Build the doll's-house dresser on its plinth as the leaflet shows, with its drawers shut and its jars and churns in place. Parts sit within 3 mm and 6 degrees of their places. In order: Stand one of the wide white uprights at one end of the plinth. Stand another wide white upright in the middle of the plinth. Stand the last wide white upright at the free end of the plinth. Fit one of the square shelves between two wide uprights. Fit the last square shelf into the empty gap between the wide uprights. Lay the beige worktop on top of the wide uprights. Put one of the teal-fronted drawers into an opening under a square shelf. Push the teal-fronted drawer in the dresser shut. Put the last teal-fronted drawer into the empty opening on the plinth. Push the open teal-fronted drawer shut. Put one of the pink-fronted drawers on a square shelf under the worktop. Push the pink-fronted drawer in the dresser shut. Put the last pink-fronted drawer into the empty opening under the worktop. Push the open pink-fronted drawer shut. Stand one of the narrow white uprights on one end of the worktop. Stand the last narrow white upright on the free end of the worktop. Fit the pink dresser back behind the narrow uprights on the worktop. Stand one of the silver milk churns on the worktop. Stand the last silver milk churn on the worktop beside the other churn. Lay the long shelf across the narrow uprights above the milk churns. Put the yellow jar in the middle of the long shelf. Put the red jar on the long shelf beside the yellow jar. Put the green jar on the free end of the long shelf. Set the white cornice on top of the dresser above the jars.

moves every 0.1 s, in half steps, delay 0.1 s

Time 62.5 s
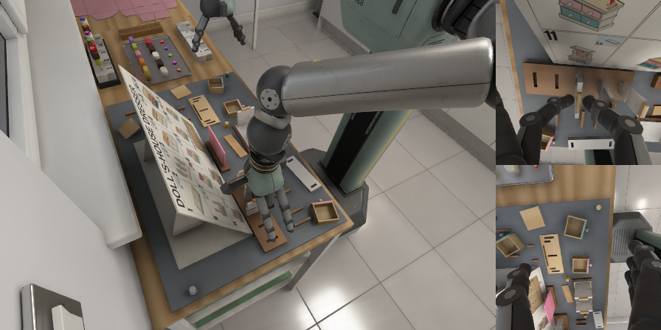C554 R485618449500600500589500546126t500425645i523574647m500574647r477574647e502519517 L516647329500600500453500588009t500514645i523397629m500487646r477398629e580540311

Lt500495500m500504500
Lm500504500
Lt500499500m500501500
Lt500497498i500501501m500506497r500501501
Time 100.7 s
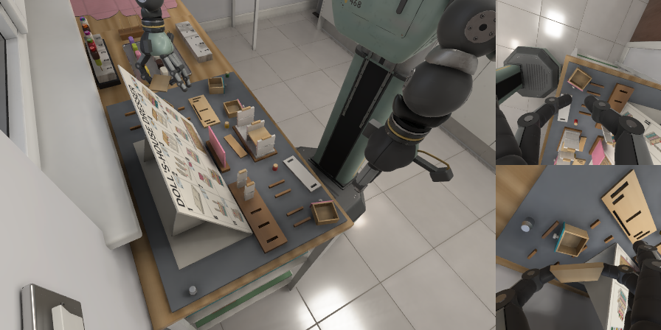C554 R445639425502594466598493484052t500464635i523579645m500533634r477584643e478550512 L569617324500600500424500435016t500517645i523397629m500484647r477397629e639527311

R603500462490472500500
R603502462488472498500e499502502
R603500465488472498500e498502493
R604500464487472500500e496504492
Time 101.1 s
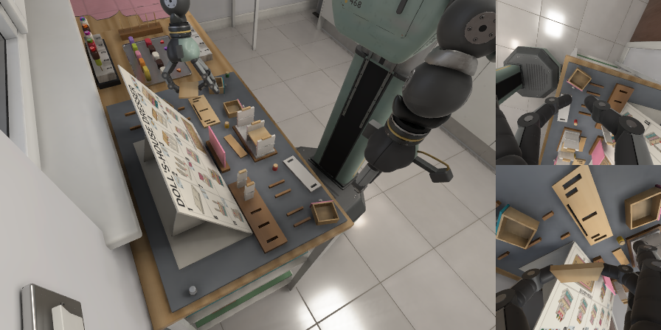C554 R467639417510591460599492507052t500464635i523579645m500533634r477584643e479551515 L569617324500600500424500435016t500517645i523397629m500484647r477397629e639527311

R601502464486474499500e496508486
R603500462484474500500
R601500464486474501500
R600500465486474501500
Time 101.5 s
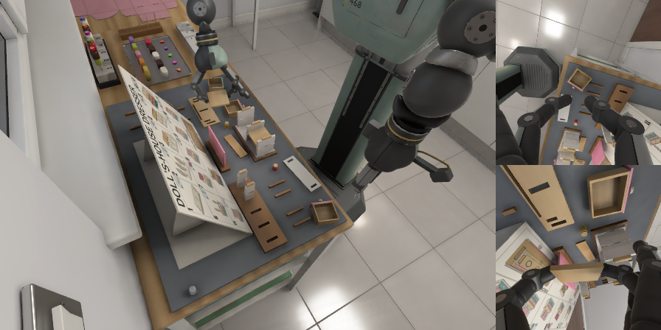C554 R489640409519587454596494528052t500464635i523579645m500533634r477584643e478553513 L569617324500600500424500435016t500517645i523397629m500484647r477397629e639527311

R589500469486476501500
R571504476487482500500
R544516487492490501500e494510479
R522522495496494502500e495508481
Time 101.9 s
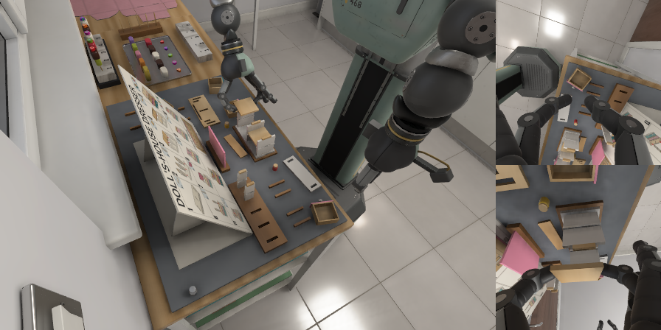C554 R508640402526583450590499544052t500464635i523579645m500533634r477584643e476555507 L569617324500600500424500435016t500517645i523397629m500484647r477397629e639527311

R508516499e496504489
hold
hold
hold
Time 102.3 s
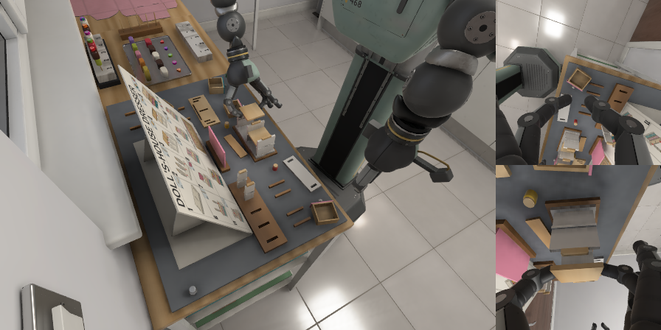C554 R511643401527582449588500547052t500464635i523579645m500533634r477584643e476556505 L569617324500600500424500435016t500517645i523397629m500484647r477397629e638527311

R499506502498500499500
R497512503
R500514503
R502512501
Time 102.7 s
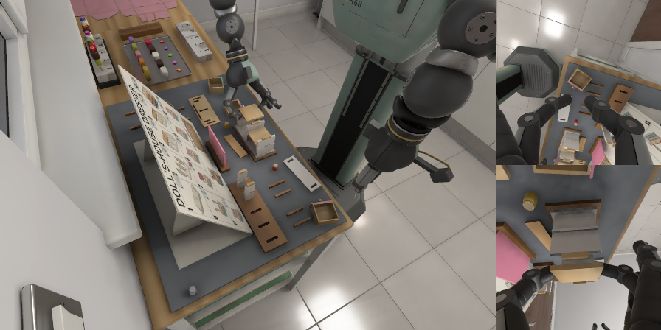C554 R511645401527582449588500547052t500464635i523579645m500533634r477584643e476557506 L569617324500600500424500435016t500517645i523397629m500484647r477397629e639527311

R502514501
R502518501
R502522501
R502526501
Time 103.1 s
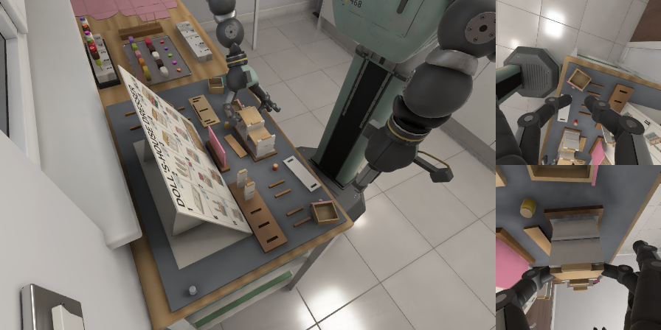C554 R511649401527582449588500547052t500464635i523579645m500533634r477584643e475559505 L569617324500600500424500435016t500517645i523397629m500484647r477397629e639527311

R502528501
R502524501
R502514501
hold
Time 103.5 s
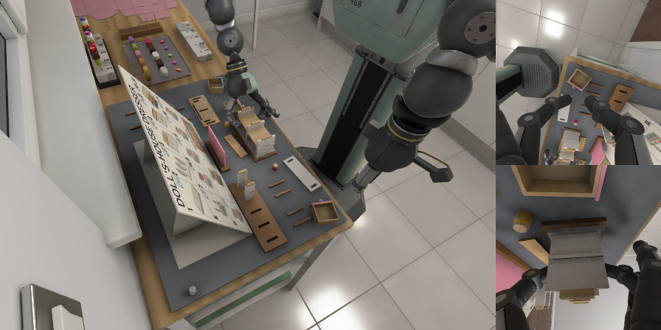C554 R511654401527581449588500547052t500464635i523579645m500533634r477584643e475562503 L569617324500600500424500435016t500517645i523397629m500484647r477397629e639527311

hold
Rt500505499m500493499r500504498
Rt500502500m500498500r500501499
Rt500500501m500500501r500499500
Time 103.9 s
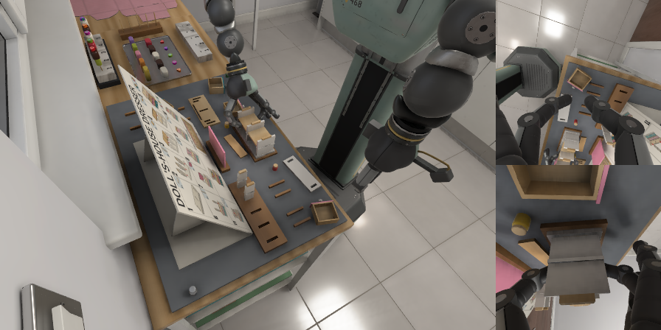C554 R511655401527581449588500547052t500464635i523579645m500534634r477585642e475562503 L569617324500600500424500435016t500517645i523397629m500484647r477397629e639527311

Rt500499501m500500501r500499501
Rm500500502
Rt500499502m500501503
Rt500497505i500504498m500503506r500502499
Rt500495506i500511494m500506507r500508495
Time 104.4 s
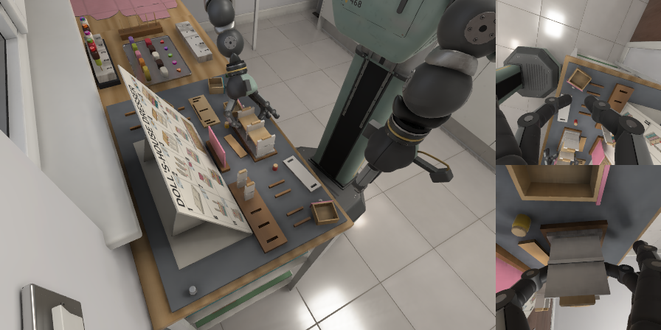C554 R511655401527581449588500547056t500462637i523579645m500535636r477585643e475562503 L569617324500600500424500435016t500517645i523397629m500484647r477397629e639527311

Rt500497504i500514492r500509494
Ri500514492r500512491
Ri500512491
Ri500510492r500505496
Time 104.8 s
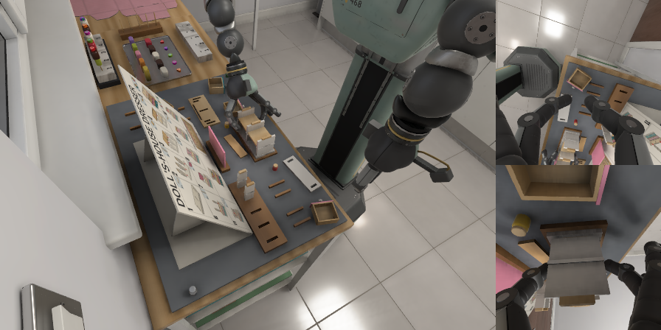C554 R511655401527581449588500547066t500457642i523591638m500541643r477593637e475562503 L569617324500600500424500435016t500517645i523397629m500484647r477397629e639527311

R502494501t500500499i500508494r500504497
R502480501r500504497
R500464500
R500452500r500504496
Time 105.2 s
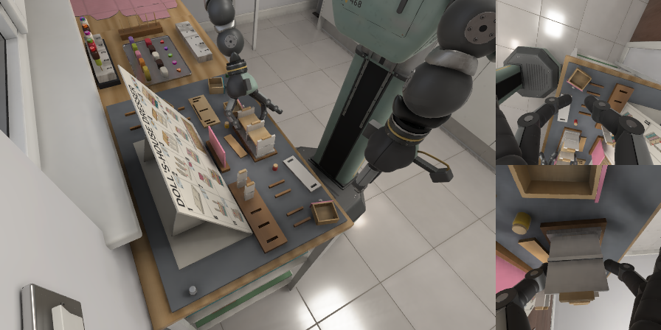C554 R511654401527582449588500547066t500458642i523602630m500541643r477598633e475561504 L569617324500600500424500435016t500517645i523397629m500484647r477397629e639527311

R502446501i500502498
R502450501r500504496e503474505
R502460501e502474504
R502476501r500504496
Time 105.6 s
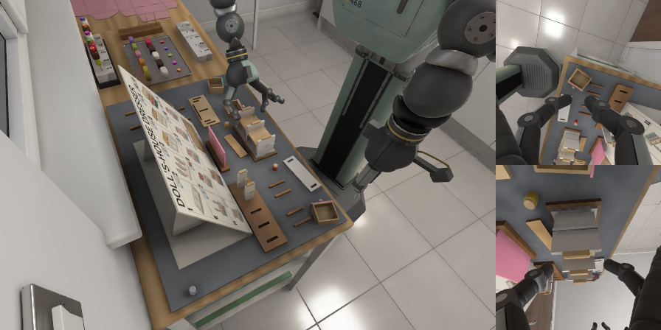C554 R511643401527581449588500547066t500457642i523601631m500541643r477598633e476557506 L569617324500600500424500435016t500517645i523397629m500484647r477397629e639527311

hold
hold
hold
hold
Rt500499500r500502498
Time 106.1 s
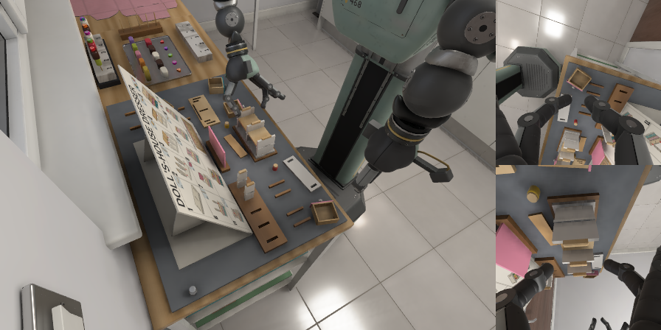C554 R511640401527581449588500547066t500457642i523601631m500541643r477598633e476555507 L569617324500600500424500435016t500517645i523397629m500484647r477397629e639527311

Rt500490501m500509501
Rt500470500m500524501r500504496
Rt500451491m500549492r500505495
Rt500451485i500502498m500550486r500506494
Rt500464484r500506494
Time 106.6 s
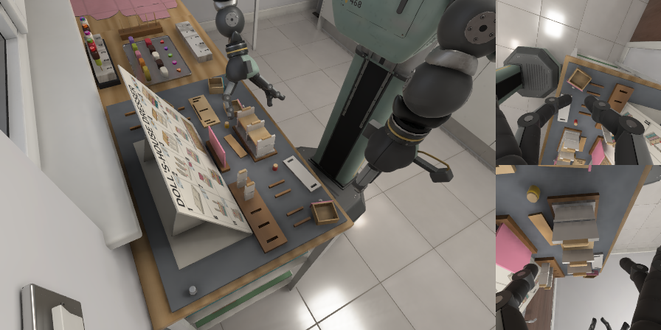C554 R511640401527581449588500547126t500427641i523601631m500574643r477597634e476555507 L569617324500600500424500435016t500517645i523397629m500484647r477397629e639527311

Rt500480487m500518489r500506494
Rt500490492m500508494
Rt500493494i500502497
Rt500493494
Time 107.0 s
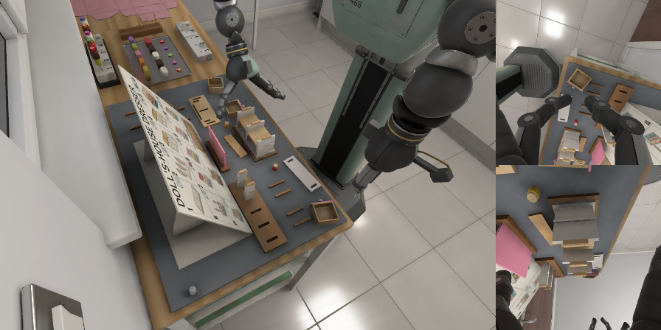C554 R511640401527581449588500547126t500403630i523600631m500600630r477599633e476555507 L569617324500600500424500435016t500517645i523397629m500484647r477397629e639527311

hold
R497498503501504498500t500501500i500501497m500498501r500502497
R484494513509514495500t500505505i500498500m500494504r500498500
R467490528518524491500t500509508i500494502m500490506r500494502
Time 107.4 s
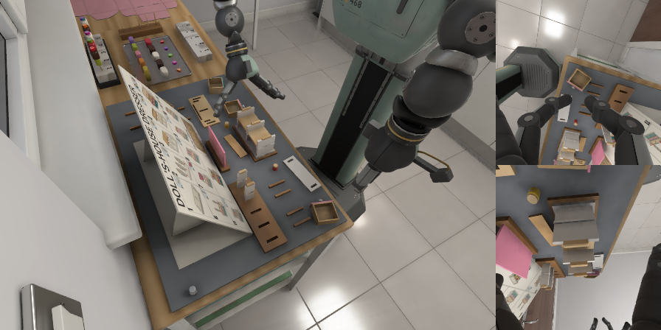C554 R510640401527582449590498545126t500399626i523598633m500600630r477598633e476555507 L569617324500600500424500435016t500517645i523397629m500484647r477397629e639527311

R443486544529542487500t500511509i500492503m500494503r500492503
R425484558538556485500t500506505m500495503
R418484563541564484500t500505504i500497500m500496503r500497500
R421488559540568486500t500499500i500498501m500499500r500498501e504472495
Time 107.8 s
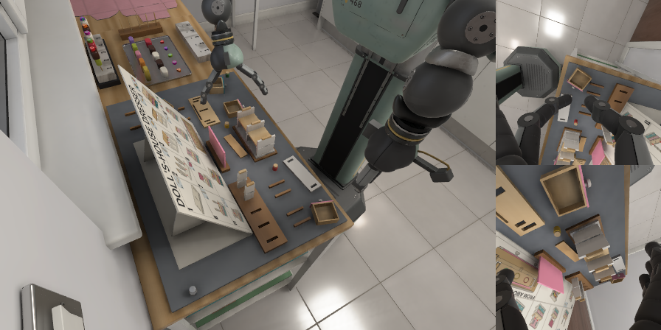C554 R496637412520590461598482510126t500407633i523589637m500592635r477589637e478552511 L569617324500600500424500435016t500517645i523397629m500484647r477397629e639527311

R428502550539570490500t500502501i500497502m500499500r500497502e496476479
R437518536538572495500t500503502i500500501m500498502r500499501
R450538524537574499500i500499501m500498502r500499501
R459554513534574502500t500506504i500498501m500496503r500498501
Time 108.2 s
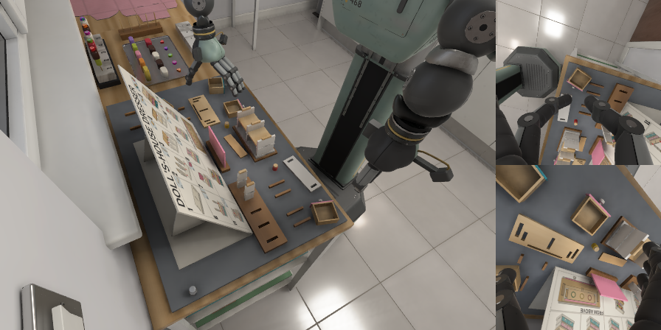C554 R481640422511597479586480453126t500409635i523587639m500590636r477587638e477548509 L569617324500600500424500435016t500517645i523397629m500484647r477397629e639527311

R466562504529570506500t500501501i500500499m500498501r500501499
R473564501526566509500r500501499e484514418
R484556500518548507500e490514433
R492542501509526505500
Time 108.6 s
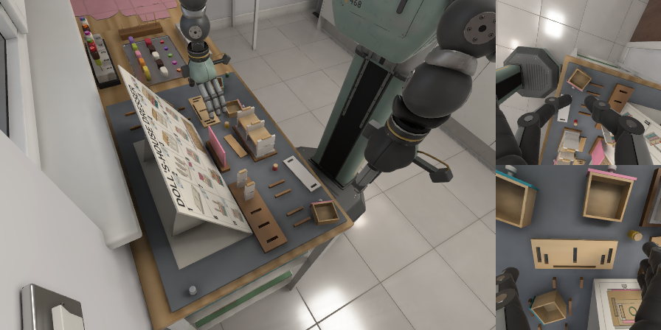C554 R474653423501600497552497415126t500411637i523587638m500587638r477587638e474550493 L569617324500600500424500435016t500517645i523397629m500484647r477397629e638527311

R497522503503510503500
hold
hold
hold
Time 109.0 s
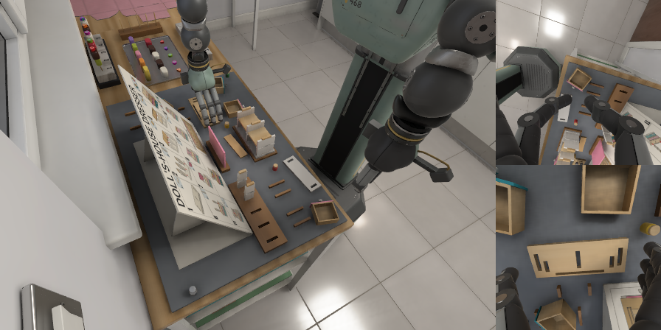C554 R473658423500600500545500411126t500411636i523588638m500587638r477588638e473552488 L569617324500600500424500435016t500517645i523397629m500484647r477397629e639527311

R501514498
R500530497
R500530500
R500522503
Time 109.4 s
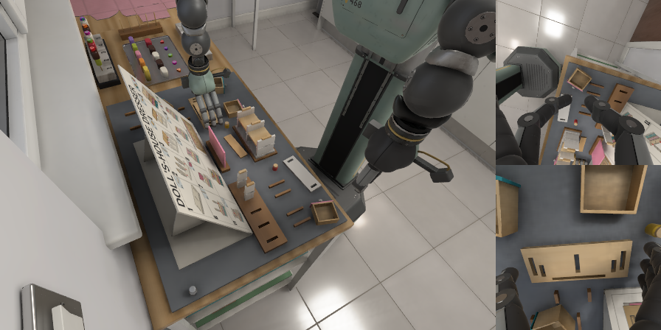C554 R472662422500600500545500411126t500411636i523588638m500587638r477588638e473554487 L569617324500600500424500435016t500517645i523397629m500484647r477397629e639527311

R502512501
hold
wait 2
Rt500503502i500498502m500498502r500497502
Rt500505503i500496503m500496503r500495503
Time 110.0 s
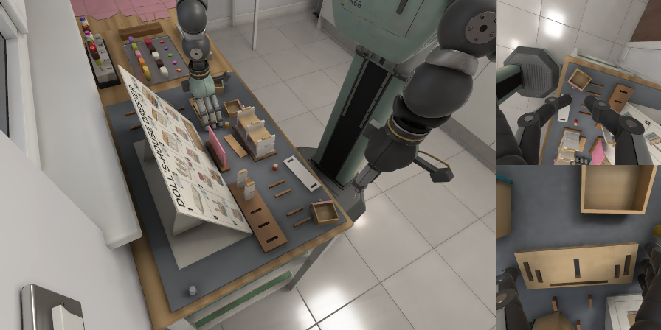C554 R472664422500600500546500411126t500411636i523588638m500587638r477588638e473556487 L569617324500600500424500435016t500517645i523397629m500484647r477397629e639527311

hold
Rt500504503i500495503m500494503r500496503
Ri500495503m500494503
Rt500503503m500495503r500496503
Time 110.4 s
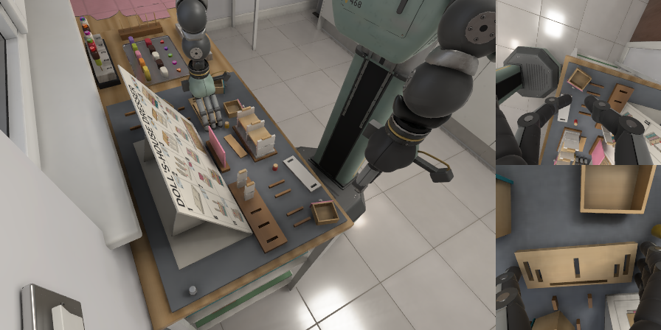C554 R472664422500600499546500411126t500414639i523584640m500584640r477584640e473556487 L569617324500600500424500435016t500517645i523397629m500484647r477397629e639527311

Rt500506504i500496503r500495504
Rt500507504i500496503r500494503
Rt500503501i500495503m500495503r500493504
Ri500493504r500491504
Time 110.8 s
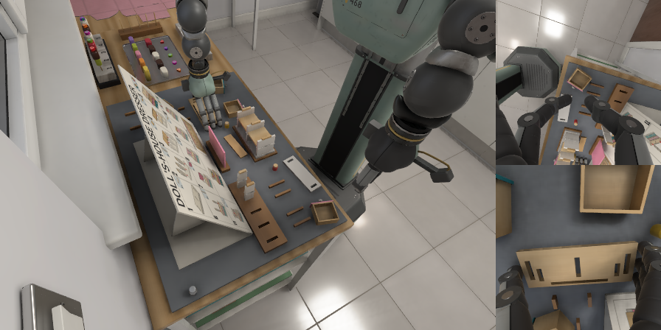C554 R472664422500600499546499411126t500416641i523582642m500582642r477582643e473556487 L569617324500600500424500435016t500517645i523397629m500484647r477397629e639527311

Ri500492504m500495503r500497501
Rt500501500m500494503
R501504506t500501500i500492503m500494503
Rt500503502i500495502m500498501r500497502
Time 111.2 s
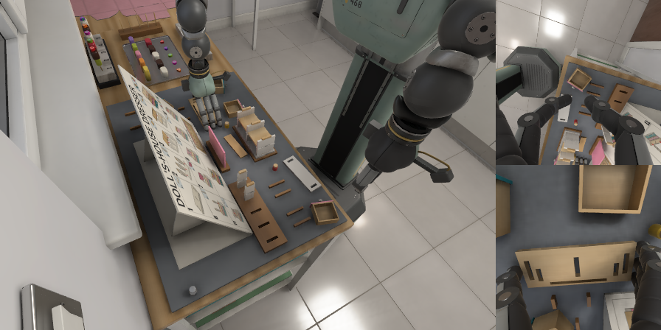C554 R473664422500600499546499411126t500415640i523580644m500580644r477580643e473556487 L569617324500600500424500435016t500517645i523397629m500484647r477397629e639527311

Rt500508505i500493503m500495502r500495503
Rt500514507i500491504m500493503r500492504
Rt500514506i500490504m500492503r500491503
Rt500515506i500488505m500490504r500490504
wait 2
R502486504r500490504
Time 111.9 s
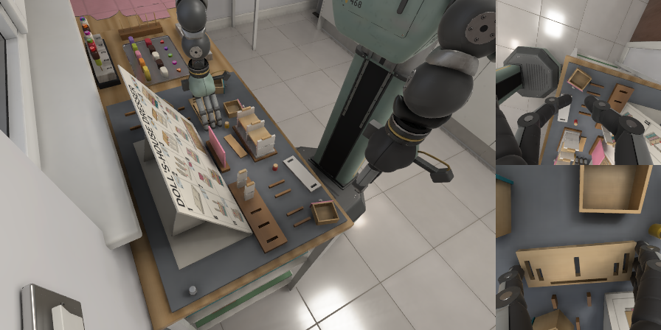C554 R472663422500600499546499411126t500418641i523579644m500579644r477579644e473556487 L569617324500600500424500435016t500517645i523397629m500484647r477397629e639527311

R503464503
R509432492
R519408482e505450494
R534406468
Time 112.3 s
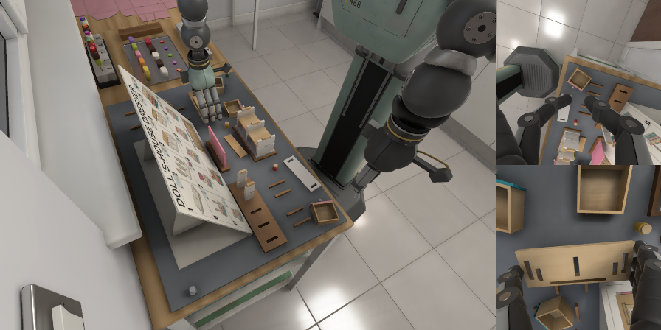C554 R473653421500600499546499411126t500417640i523578645m500578644r477578644e473552488 L568617324500600500424500435016t500517645i523397629m500484647r477397629e639527311

R546420453i500491503m500493503r500492503
R559444437e509452432
R570464423e513454410
R574478418e516474405
